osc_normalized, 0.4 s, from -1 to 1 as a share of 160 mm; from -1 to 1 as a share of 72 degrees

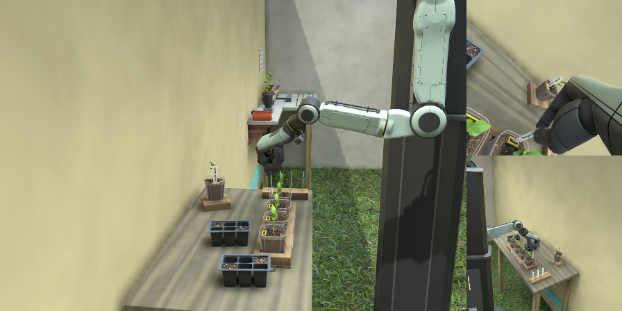R 160 -445 164, -21 -11 -97, 22 -97 6, 0, tips 19 44 149, 23 61 150, 8 53 84, -14 49 76. Base. Camera 1457 215 633, -82 -51 -27, -52 85 -3

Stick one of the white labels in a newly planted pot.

[-0.001, 0.004, -0.112, 0.000, 0.000, 0.000, 1.00, 0.000, 0.000, 0.000, 0.000, 0.000, 0.000, 0.000, 0.000, 0.000, 0.000, 0.000, 0.000, 0.000, 0.000, 0.000]
